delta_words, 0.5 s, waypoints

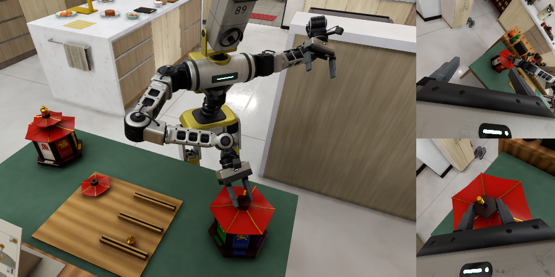R 140 746 590, 33 72 -61, -88 0 -48, 47. L 446 457 984, -2 59 -81, -92 -32 -21, 110. Base. Camera 953, 2 63 77, 100 -3 0

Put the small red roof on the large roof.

R left 4 up 9 away 8 tipaway 0 open 11 L right 0 B500500500
